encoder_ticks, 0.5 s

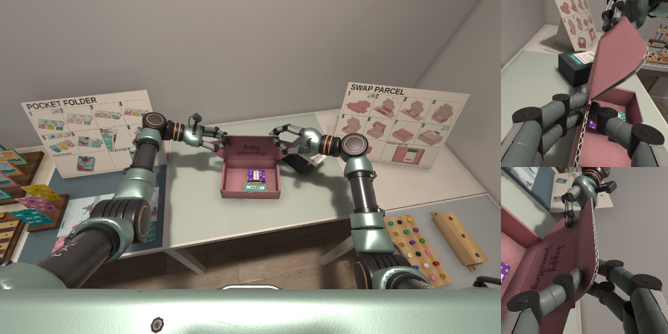R joints 14 8 89 76 -70 -43, 589 -82 1024, 42 87 -26, 50 2 87, 0, tips 0 -8 145, 12 13 148, -12 4 145. L joints 35 7 54 73 -89 6, 612 86 976, 8 -92 -39, -99 -13 10, 0, tips 0 9 145, 12 -4 144, -12 -8 146. Torso joints 796. Base. Head 0 56. Camera 124 0 1545, 56 0 -83, 0 -100 0
2205,2136,3065,2909,1254,1557,0,0,-8,145,12,13,148,-12,4,145,2447,2126,2660,2877,1039,2114,0,0,9,145,12,-4,144,-12,-8,146,796,0,0,2048,2049,2686

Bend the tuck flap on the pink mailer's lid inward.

2135,2123,3002,3098,1372,923,0,0,5,138,12,-6,139,-12,-1,143,2449,2126,2657,2877,1038,2115,0,0,-3,138,12,2,141,-12,4,140,796,0,0,2048,2048,2686
